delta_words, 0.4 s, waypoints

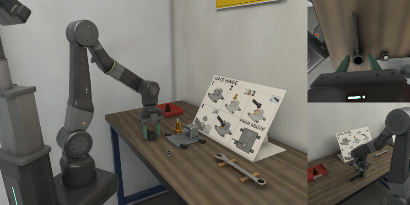R -33 479 1077, 0 100 0, 90 0 44, 56. Base. Camera 507, -1 29 96, 100 5 0

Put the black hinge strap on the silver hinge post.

R down 3 near 1 tipaway 0 close 40 B500500500
